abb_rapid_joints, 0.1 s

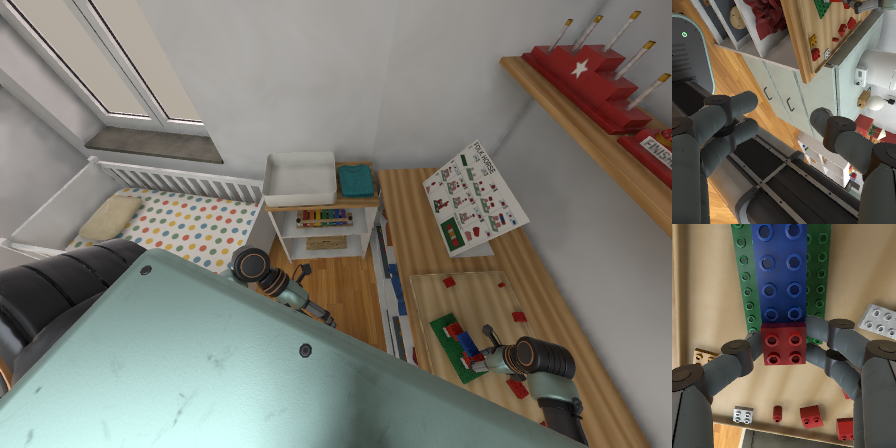R joints -23 28 107 27 -82 54, 298 -359 94, 0 1 -100, 70 -71 0, 26, tips 0 -21 145, 12 21 146, -12 21 146. L joints -38 15 139 59 -94 103, 192 93 272, -10 -72 -68, -3 -68 73, 39, tips 0 29 146, 12 -28 147, -12 -28 147. Torso joints 920. Base. Camera 115 27 868, 50 21 -84, 39 -92 0
T_ROB_R: MoveAbsJ [-22.7,28.4,106.9,26.7,-82.1,53.6], vmax, fine, tool0;
T_ROB_R: g_MoveTo 25.6;
T_ROB_R: Set_thumb [0.0,-21.5,145.0];
T_ROB_R: Set_index [11.5,21.4,146.5];
T_ROB_R: Set_middle [-11.5,21.1,146.4];
T_ROB_L: MoveAbsJ [-37.9,14.6,139.0,58.7,-94.2,103.0], vmax, fine, tool0;
T_ROB_L: g_MoveTo 39.4;
T_ROB_L: Set_thumb [0.0,29.0,145.6];
T_ROB_L: Set_index [11.5,-27.6,146.6];
T_ROB_L: Set_middle [-11.5,-27.6,146.6];
Set_torso [919.8];
Set_base [0.0,0.0,0.0];

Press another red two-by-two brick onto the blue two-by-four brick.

T_ROB_R: MoveAbsJ [-22.5,27.8,106.2,26.3,-81.7,53.2], vmax, fine, tool0;
T_ROB_R: g_MoveTo 10.6;
T_ROB_R: Set_thumb [0.0,1.8,135.0];
T_ROB_R: Set_index [11.5,2.8,139.5];
T_ROB_R: Set_middle [-11.5,2.5,139.4];
T_ROB_L: MoveAbsJ [-37.9,14.6,139.0,58.7,-94.1,103.0], vmax, fine, tool0;
T_ROB_L: g_MoveTo 39.2;
T_ROB_L: Set_thumb [0.0,28.9,145.9];
T_ROB_L: Set_index [11.5,-28.0,145.8];
T_ROB_L: Set_middle [-11.5,-28.0,145.8];
Set_base [0.0,0.1,0.0];
